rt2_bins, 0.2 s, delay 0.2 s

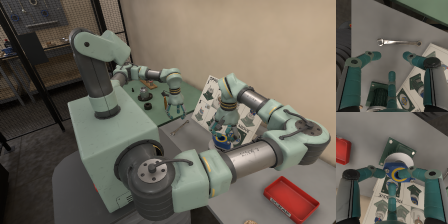R 442 -27 199, -1 0 -100, 8 100 0, 30, tips 0 -23 132, 20 12 133, -20 12 133. L 418 322 125, 1 0 -100, 65 76 0, 55, tips 0 35 147, 31 -18 147, -31 -17 147. Base. Camera -18 -445 758, 36 74 -57, 86 -50 -10

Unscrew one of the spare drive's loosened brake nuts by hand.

0 129 138 125 128 128 122 201 128 128 128 128 128 128 128 128 128 122 125 141 127 128 70 134 128 130 128 130 127 128 126 126 128 128 128 128
